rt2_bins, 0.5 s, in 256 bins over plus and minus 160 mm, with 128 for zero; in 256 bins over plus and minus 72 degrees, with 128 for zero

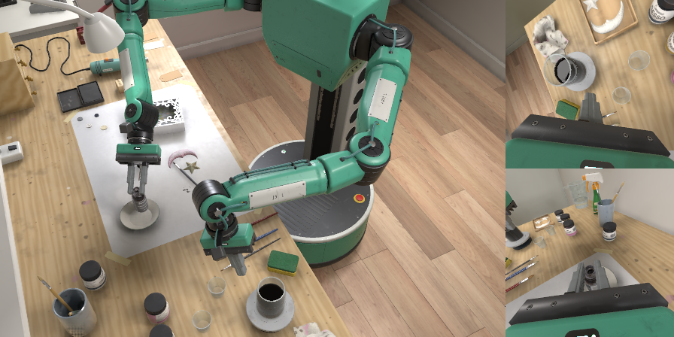R 780 -44 917, 67 57 -48, 65 -76 0, 19. L 772 324 922, -1 36 -93, 53 -78 -31, 0. Camera 1183 724 1915, -50 -44 -75, -67 75 0

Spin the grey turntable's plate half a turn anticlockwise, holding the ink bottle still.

0 132 129 107 128 128 128 215 128 121 167 128 128 128 129
